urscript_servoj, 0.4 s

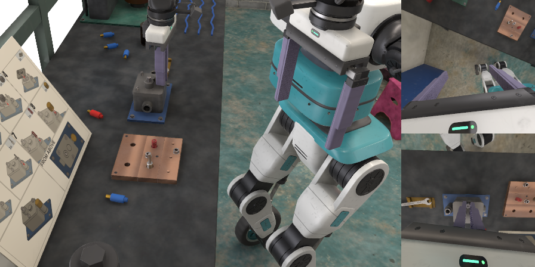R joints 109 47 -108 113 -79 82 100, 416 -199 88, 0 0 -100, 60 80 0, 12. L joints -24 125 53 103 127 -103 41, 370 310 305, 0 0 -100, 0 -100 0, 128. Torso joints 340. Base. Camera 803 740 727, -37 -68 -63, -90 44 6
servoj([1.9106, 0.8221, -1.8800, 1.9693, -1.3769, 1.4326, 1.7387]) # right
rq_move(231) # right
servoj([-0.4255, 2.1812, 0.9327, 1.7979, 2.2193, -1.7987, 0.7085]) # left
rq_move(0) # left
set_torso([0.340])
set_base([0.000, 0.000, 0.0000])

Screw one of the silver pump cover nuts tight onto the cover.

servoj([1.9093, 0.8209, -1.8789, 1.9656, -1.3772, 1.4339, 1.7361]) # right
rq_move(202) # right
set_base([0.000, 0.000, -0.0003])
